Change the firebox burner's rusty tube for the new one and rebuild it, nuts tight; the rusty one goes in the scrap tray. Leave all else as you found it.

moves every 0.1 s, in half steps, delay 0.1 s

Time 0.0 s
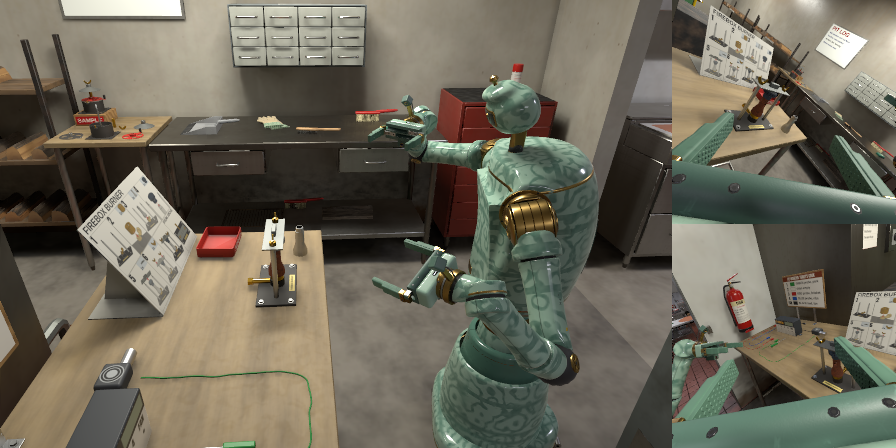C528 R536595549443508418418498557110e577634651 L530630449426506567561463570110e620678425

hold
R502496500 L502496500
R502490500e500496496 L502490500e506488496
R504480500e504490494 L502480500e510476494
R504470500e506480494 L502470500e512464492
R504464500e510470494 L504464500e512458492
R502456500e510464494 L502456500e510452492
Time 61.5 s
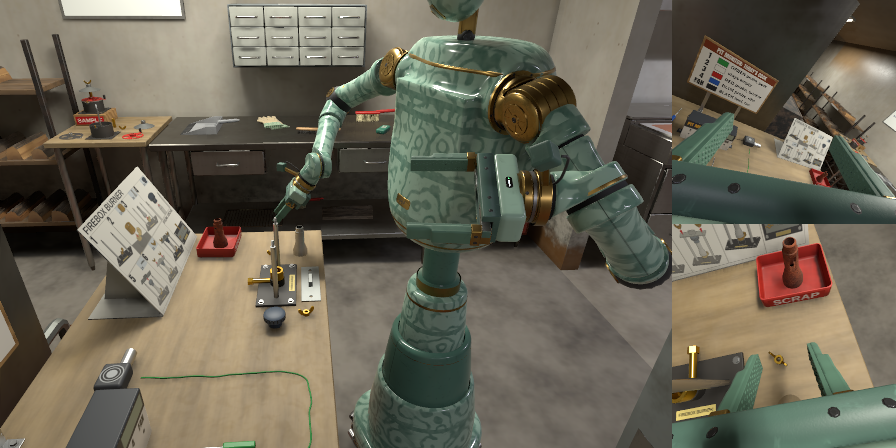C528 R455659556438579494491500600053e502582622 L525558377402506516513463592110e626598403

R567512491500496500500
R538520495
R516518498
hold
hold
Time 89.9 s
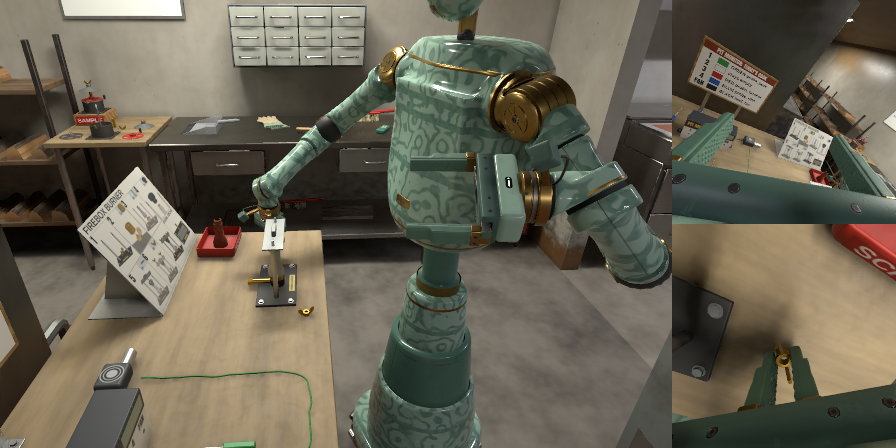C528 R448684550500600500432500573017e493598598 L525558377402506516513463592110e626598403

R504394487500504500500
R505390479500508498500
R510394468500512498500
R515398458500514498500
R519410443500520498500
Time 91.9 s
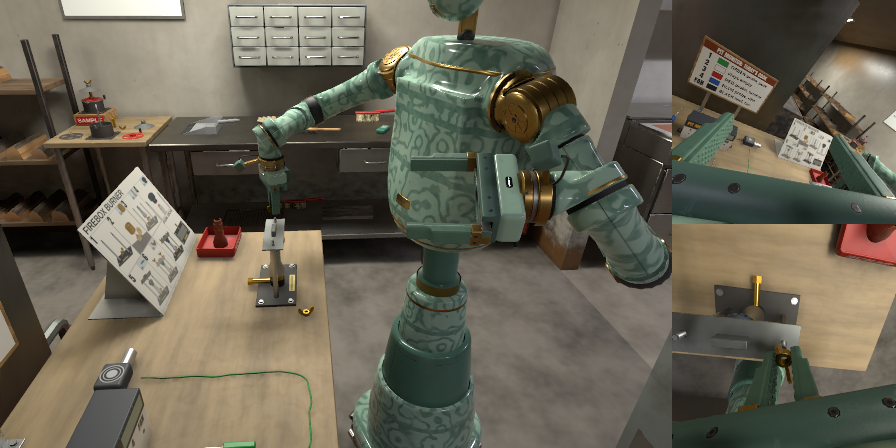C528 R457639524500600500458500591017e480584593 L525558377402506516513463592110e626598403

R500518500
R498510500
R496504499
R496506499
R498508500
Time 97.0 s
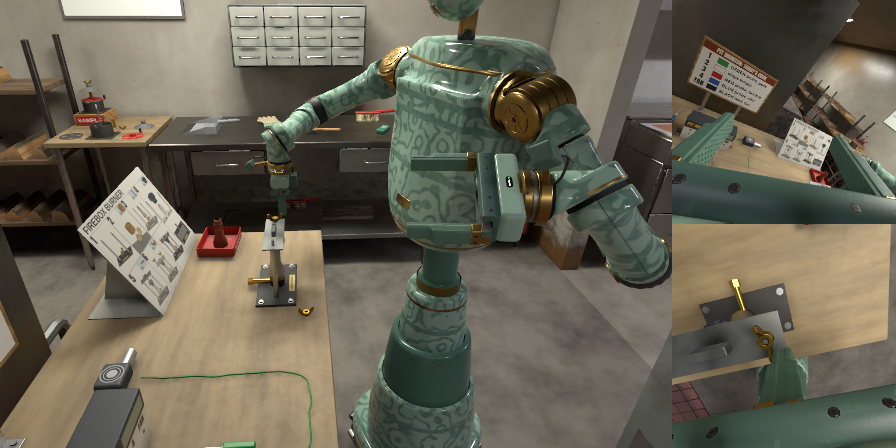C528 R462642527500600500491500600000e483585597 L526558377402506516513463592110e626598403

R490500453
R470498470
R456500487
R450500500
R455500514
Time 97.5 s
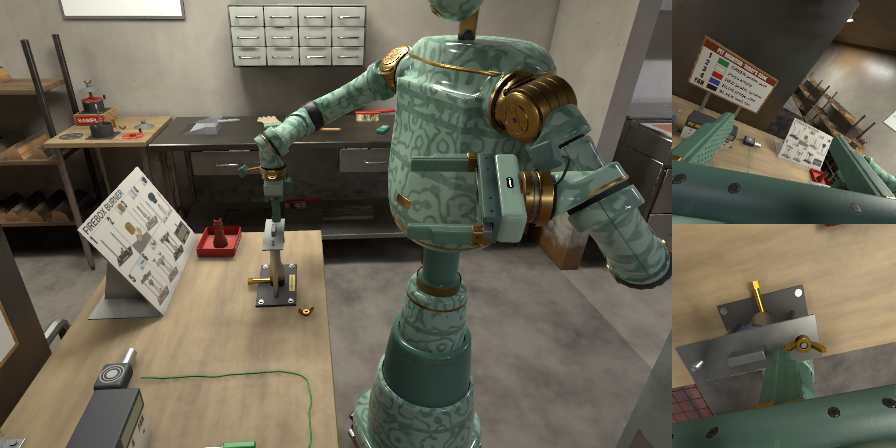C528 R458643518500600500491500600000e480587588 L526558377402506516513463592110e626598403

R468498530
R485500544
R498500551
R512500547
R530500532
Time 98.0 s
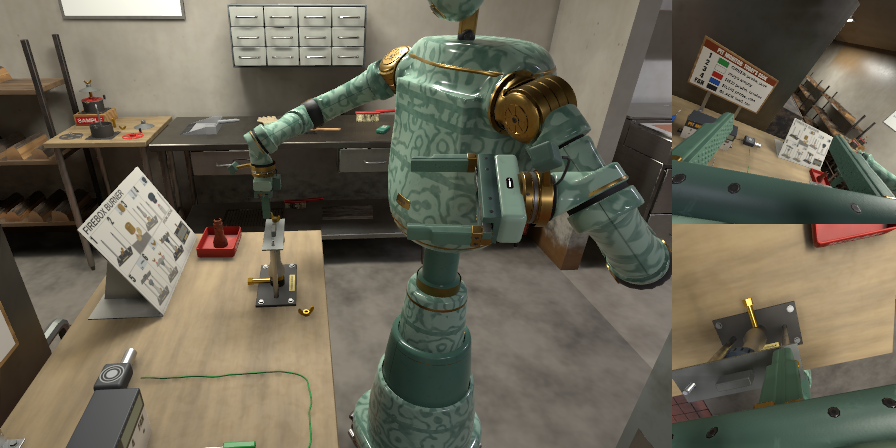C528 R451643525500600500491500600000e481585592 L526558377402506516513463592110e626598403

R544500517
R551500504
R547502488
R532500470e497516478
R514500454
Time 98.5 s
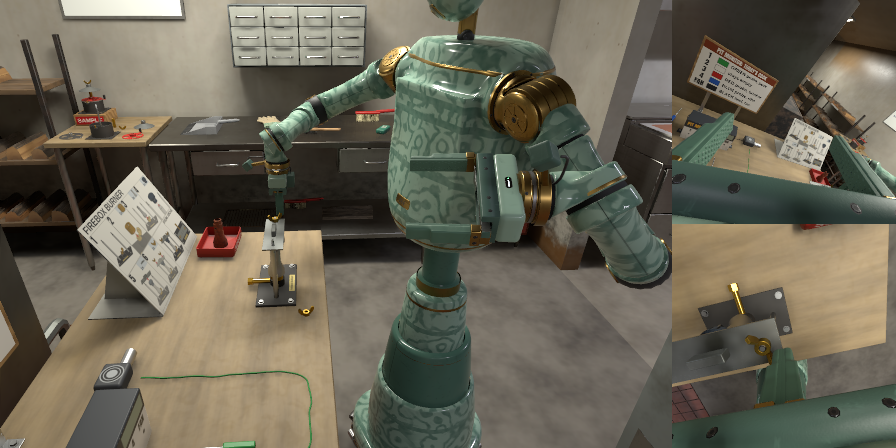C528 R461643529499600500491500600000e483585599 L525558377402506516513463592110e626598403

R503500447
R490500453
R472500469
R456498487
R449498498
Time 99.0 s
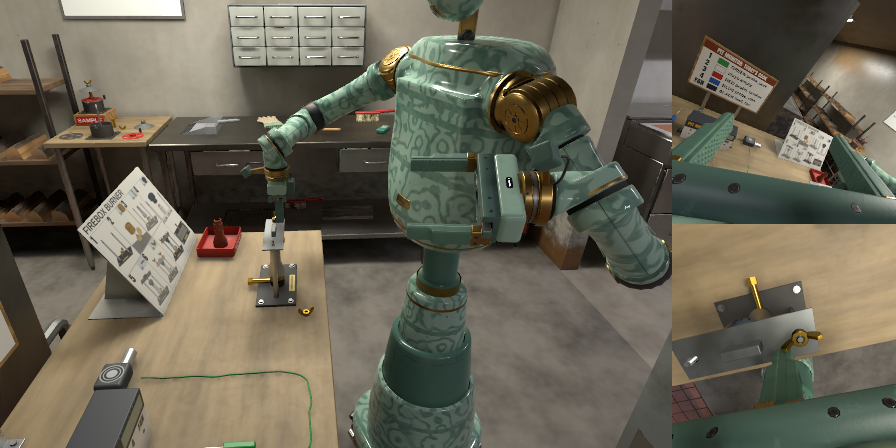C528 R460643519500600500491500600000e480588589 L526558377402506516513463592110e626598403

R455498514
R470500530
R486500546
R499500553
R512500547
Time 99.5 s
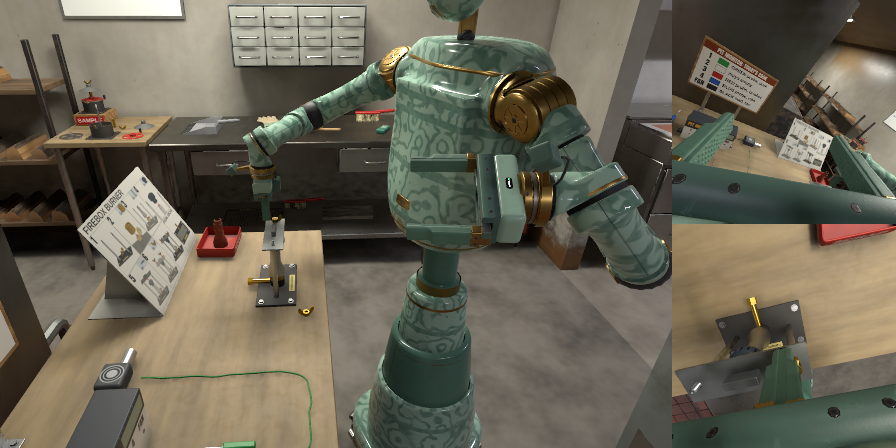C528 R451643523500600500491500600000e480586590 L525558377402506516513463592110e626598403

R530500530
R544500515
R553500501
R547500488
R532500470
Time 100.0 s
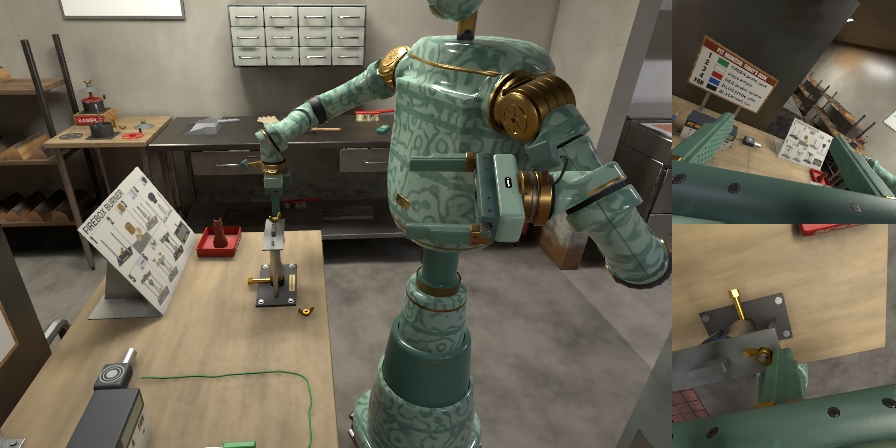C528 R458643530499600500491500600000e483585599 L525558377402506516513463592110e626598403

R516500466
R507500477
hold
hold
hold
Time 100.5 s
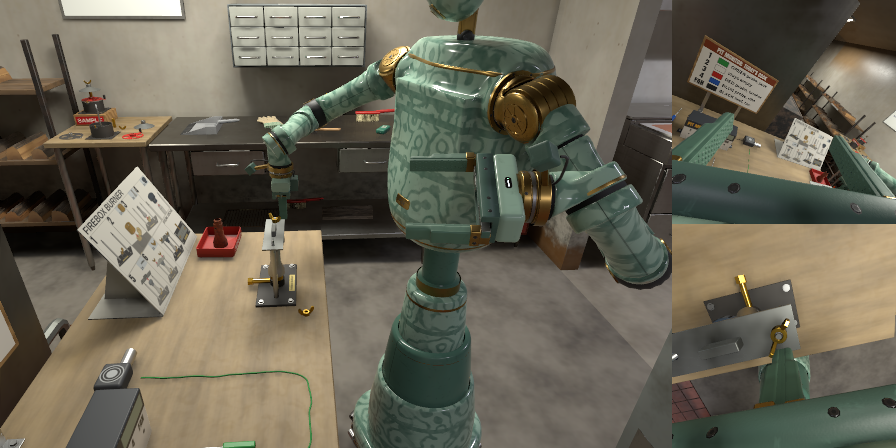C528 R463643525500600500491500600000e482586595 L525558377402506516513463592110e626598403

R498500482
R492500465
R477498463
R461498477
R453498492
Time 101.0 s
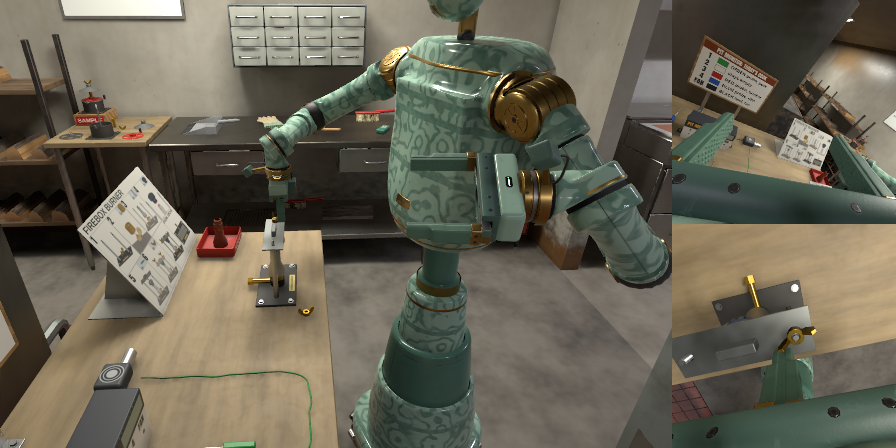C528 R461643519500600500491500600000e481587589 L525558377402506516513463592110e626598403

R452500504
R463500523
R479500539
R492500551
R503500552
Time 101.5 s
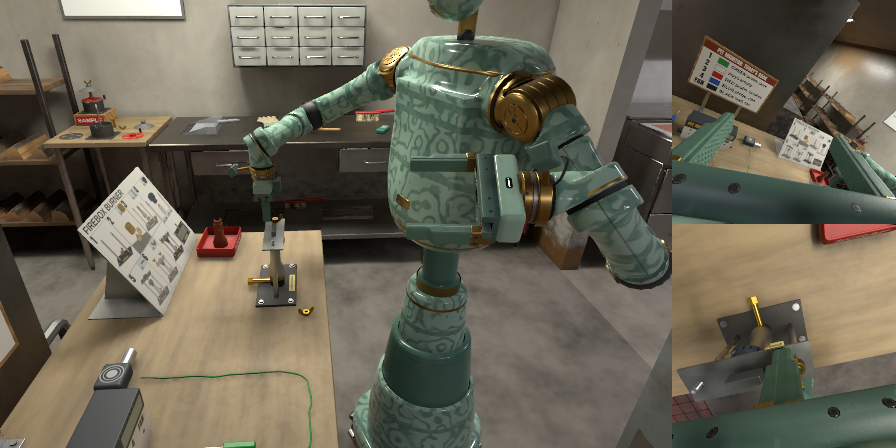C528 R451643522501600500491500600000e480586589 L525558377402506516513463592110e626598403

R521500540e519500538
R537500524
R542500511
R537496505
R525478505
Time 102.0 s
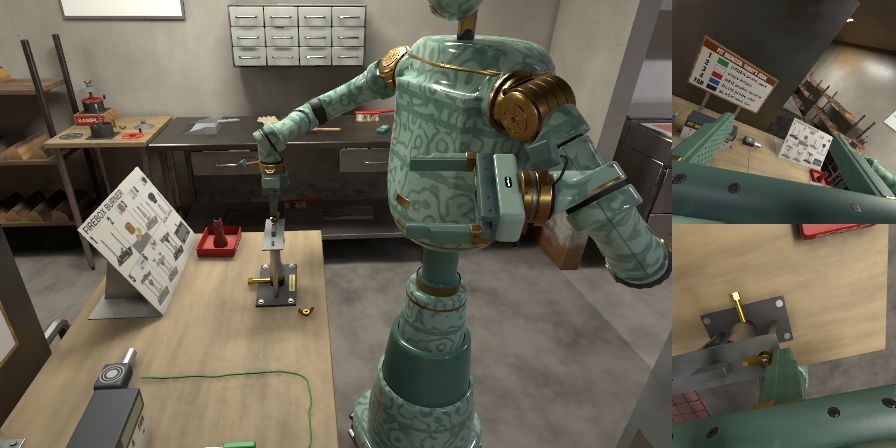C528 R456643530499600500491500600000e484586598 L525558377402506516513463592110e626598403

R508460501500500500536
R489470477
R482494454
R485524462
R494542483
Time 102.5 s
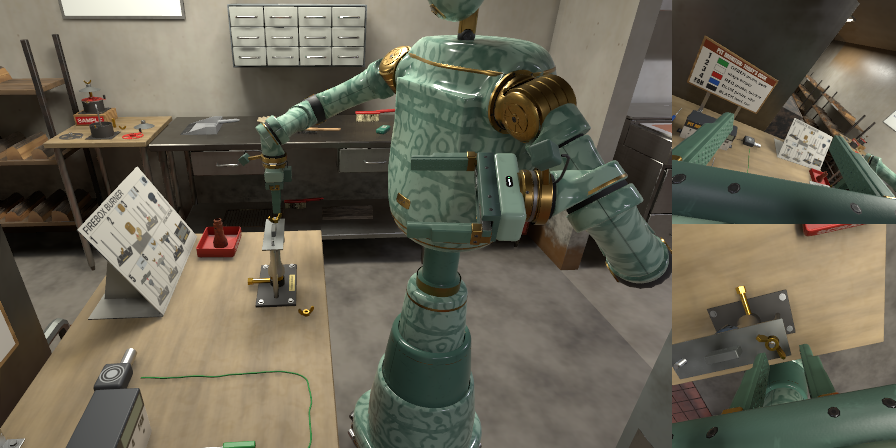C528 R458638526500600500491500600036e481584595 L525558377402506516513463592110e626598403

R502540500
R502524504
R500510502
hold
hold
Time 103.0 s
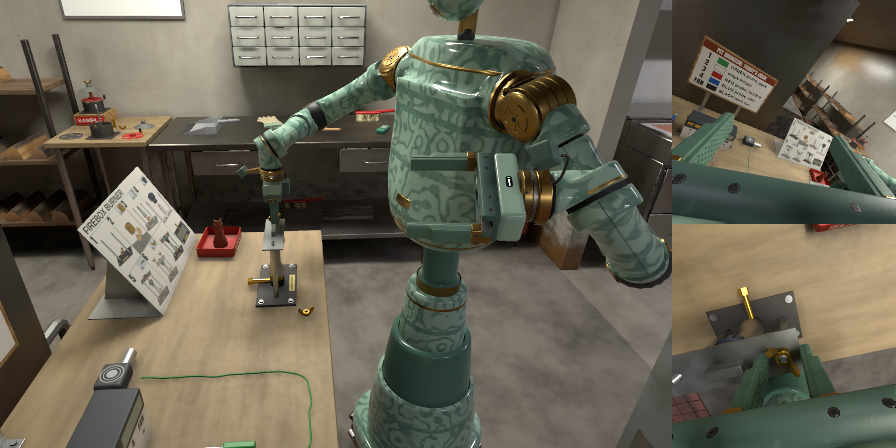C528 R457646524500600500491500600036e482588592 L525558377402506516513463592110e626598403

R500500502500500500464
R500500502
hold
hold
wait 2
R502500500500528500500
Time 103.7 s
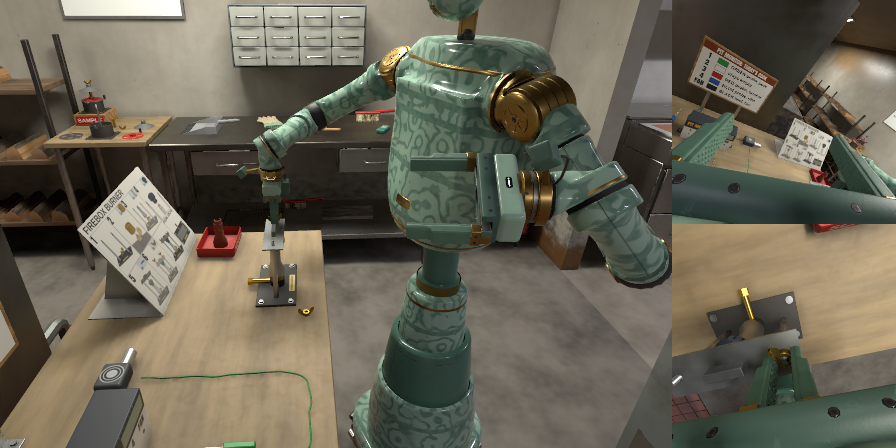C528 R457646524500600500491500600016e482588592 L525558377402506516513463592110e626598403

R502500500500558500500
R502500500500574500500
R502500500500576500500
R502500500500576500500
R502500500500570500500
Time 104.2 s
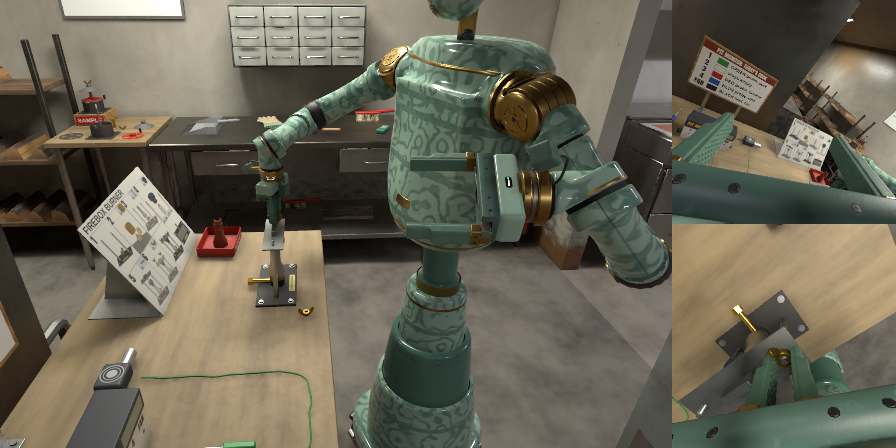C528 R457646524500600500536500593016e482587593 L525558377402506516513463592110e626598403

R502500500500548500500
hold
hold
hold
R500500500500504500521
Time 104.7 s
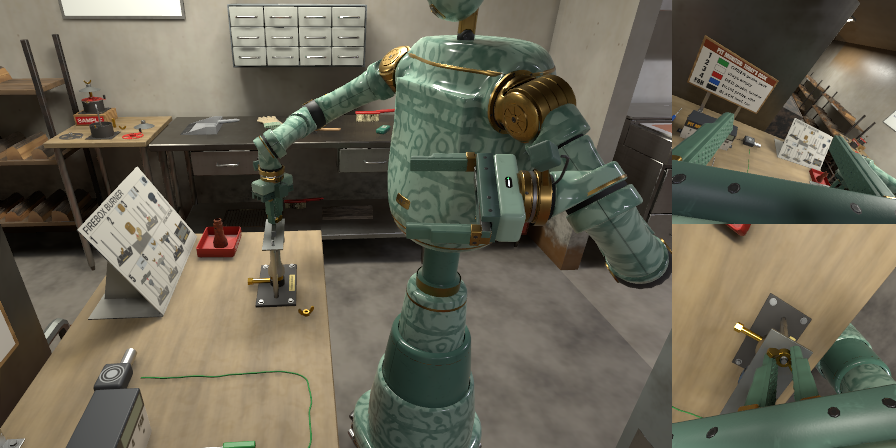C528 R457646524500600500564500577017e482587593 L525558377402506516513463592110e626598403

hold
hold
hold
R500486500
R500460500
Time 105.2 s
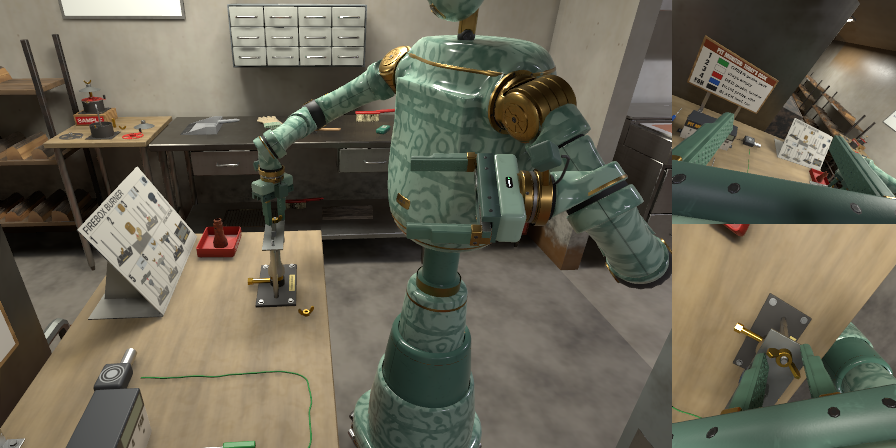C528 R457646524500600500565500576038e482587593 L525558377402506516513463592110e626598403

R505440495500496500500
R519434488500488500500
R531460478502478500500
R542500468502470500500e499518476
R550534461500464498500e508538471
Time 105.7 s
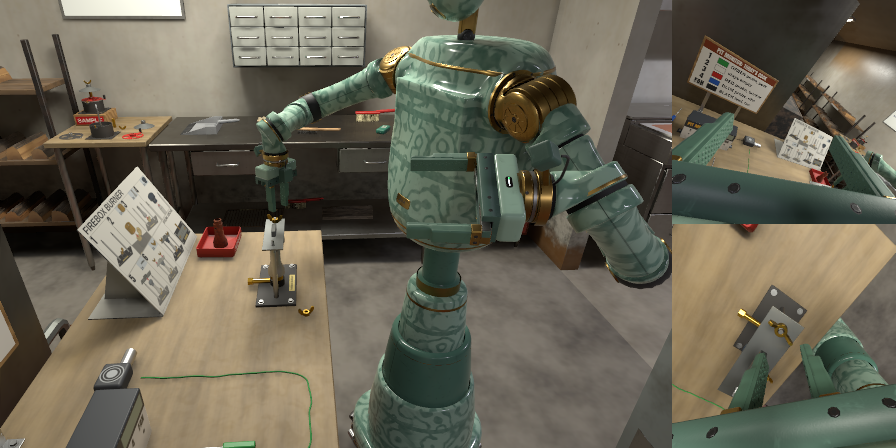C528 R461634521500600500557500582038e479581592 L525558377402506516513463592110e626598403

R550546461500462498500
R547546460500462500500
R545546456500462500500
R540546453500464500500
R534546449498464500500
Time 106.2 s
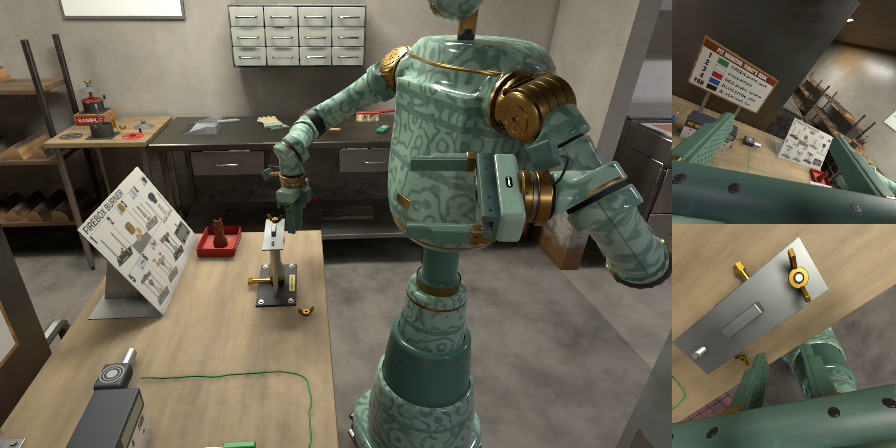C528 R473646510500600501526499597038e481591583 L525558377402506516513463592110e626598403

R529546444498464500500
R524544438500464500500
R518544435500464500500
R513546430498462500500
R509546426498462500500
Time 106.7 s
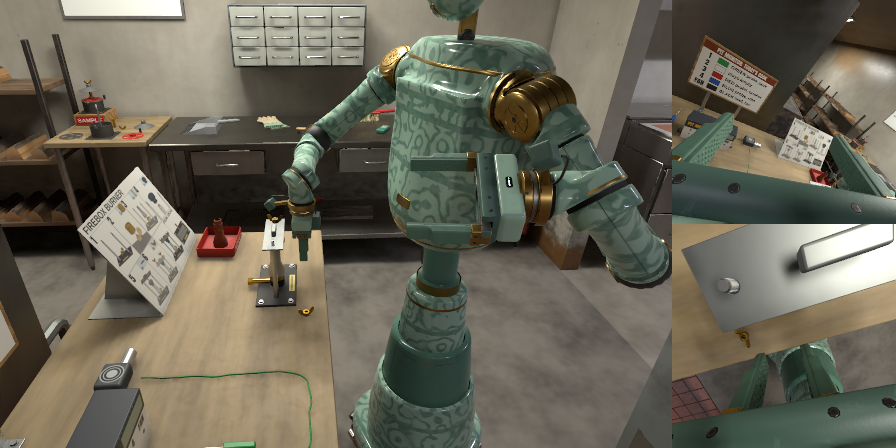C528 R480658494501600501493499600038e484599569 L525558377402506516513463592110e626598403

R507544425498464500500
R505550431498466502500
R504560439498470502500
R503562457498478500500
R501552480
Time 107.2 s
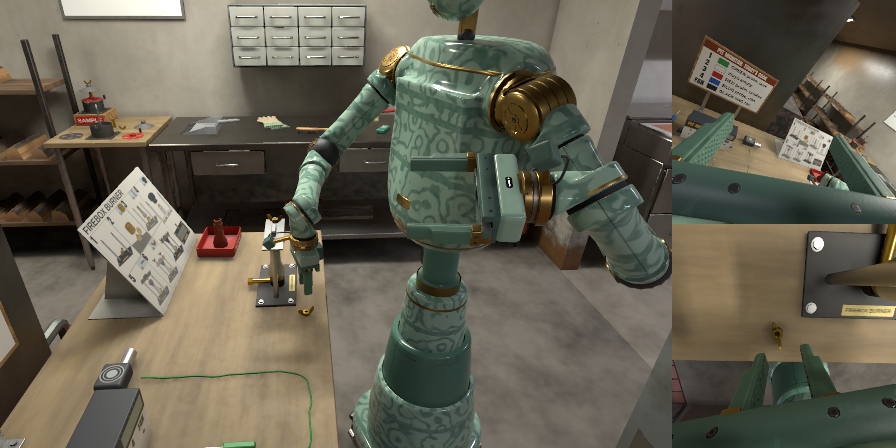C528 R482672477501600501464499593038e490604549 L525558377402506516513463592110e626598403

R499536496
R498518502
hold
hold
hold
hold
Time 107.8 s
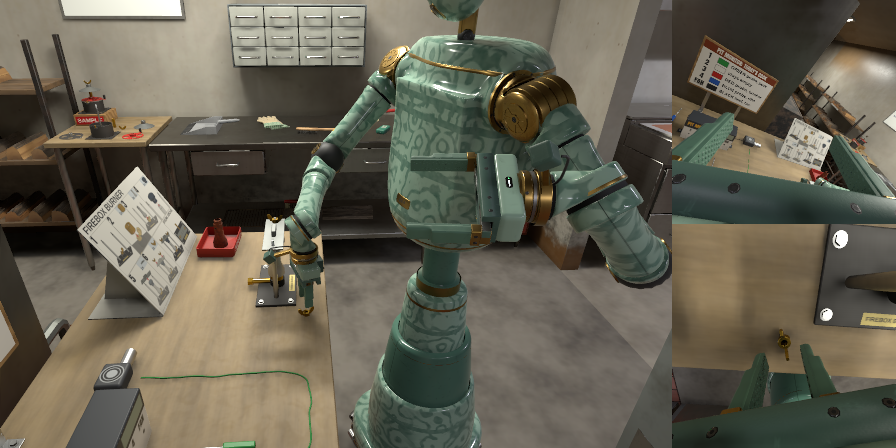C528 R482678475500600500462500592038e493605545 L525558377402506516513463592110e626598403

R500526502
R500550502
R502556502
R500542500500500502500
R500524500
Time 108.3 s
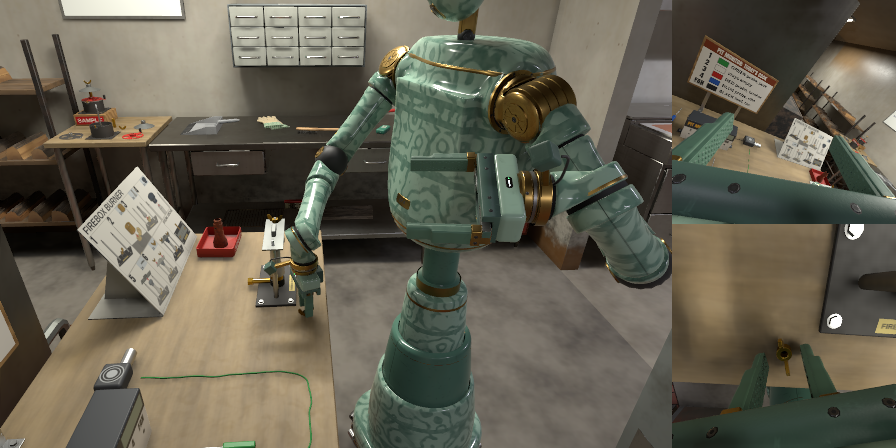C528 R482687475501600500462500592038e496607542 L525558377402506516513463592110e626598403

hold
hold
R500498502498500500463
hold
R500500500500500500500
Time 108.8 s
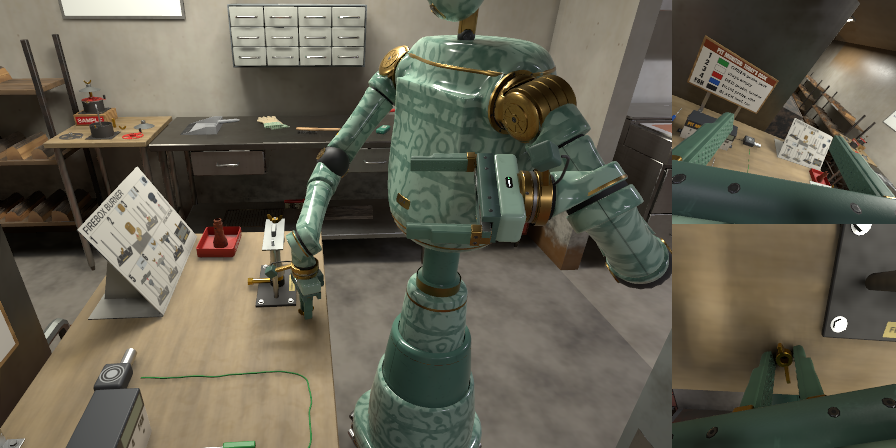C528 R482689475500600500462500592017e497608541 L525558377402506516513463592110e626598403

R500500500
hold
hold
R500472500
R500440500
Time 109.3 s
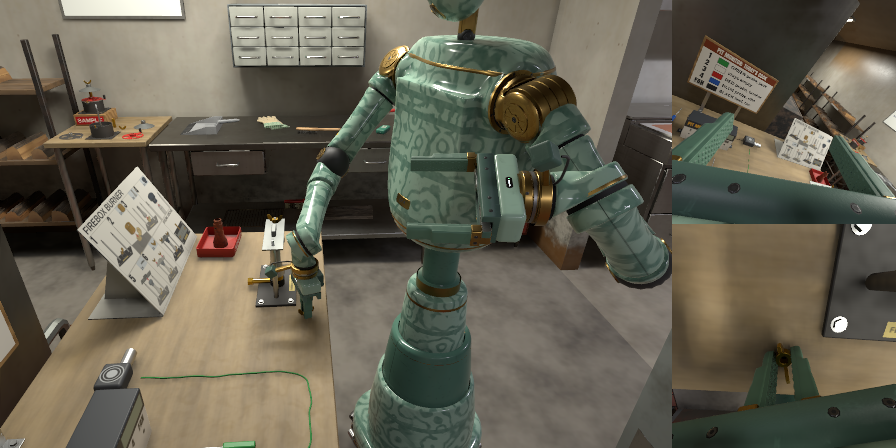C528 R482689475500600500462500592017e497608541 L525558377402506516513463592110e626598403

R498412500
R496398502
R493388505
R487386510502498498500
R478386515502496498500
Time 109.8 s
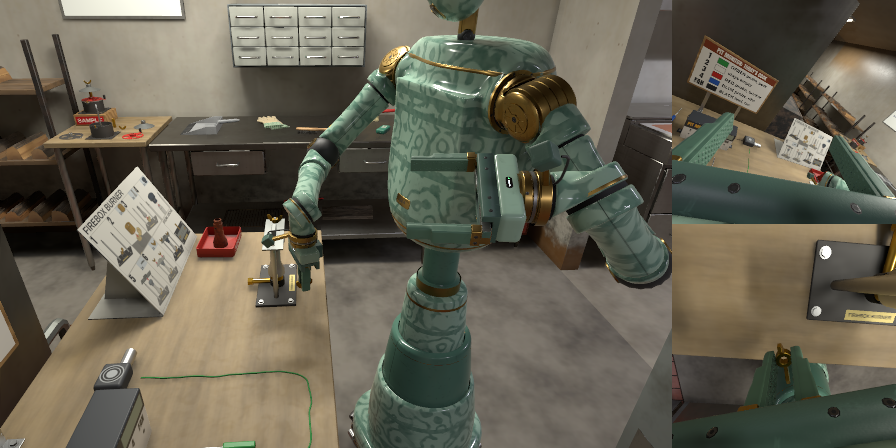C528 R481664476499600499461500592017e490603548 L525558377402506516513463592110e626598403

R471392522502494498500
R456402532502492500500
R441416544500490500500
R430432553500488498500
R428450555500486498500
